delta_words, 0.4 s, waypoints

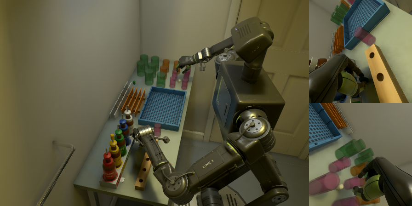R 192 929 1448, -20 92 33, -97 -23 4, 13, tips 15 27 125, 15 67 125, 6 43 74, -10 40 66, -22 39 60. L -50 992 859, -24 97 1, -6 0 -100, 2, tips 15 -33 124, 16 -57 126, 6 -44 68, -10 -40 60, -21 -40 54. Base. Camera 1021, 1 64 77, 100 -2 0

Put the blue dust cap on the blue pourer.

R right 0 open 1t500500500i500500500m500500500r500500500l500501499 L left 7 up 85 away 2 ccw 2 close 2t501492498i501509497m500499496r500499498l500499498 B500500500
